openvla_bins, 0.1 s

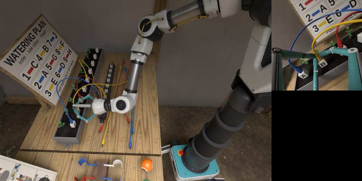R -330 93 808, -95 11 28, 30 22 93, 6, tips 0 -8 165, 14 6 169, -5 -1 165. Base. Camera 786, 1 -66 -76

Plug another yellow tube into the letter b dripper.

128 127 127 128 128 128 18 128 122 130 134 132 130 122 132 130 128 128 128
